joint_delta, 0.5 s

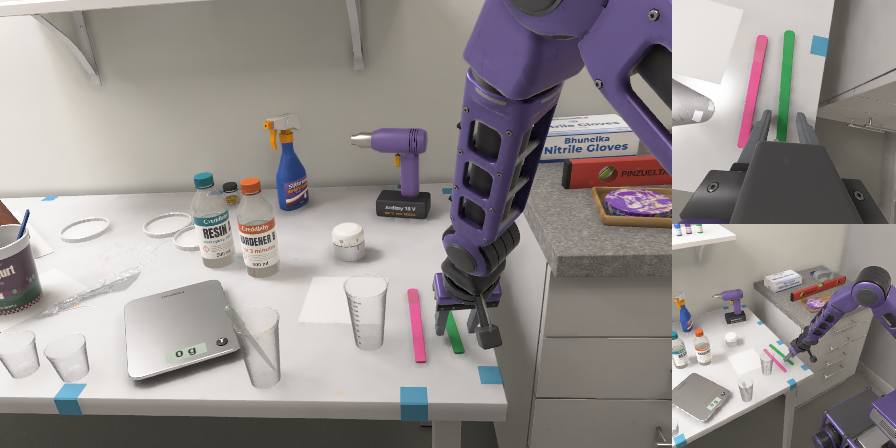R joints -46 43 -20 114 -16 -2 42, 522 237 25, 49 7 -87, 16 -99 1, 36. Torso joints 71. Camera -146 278 532, 88 17 -44, 15 -99 -8

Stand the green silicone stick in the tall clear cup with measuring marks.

R497519497497506483502500
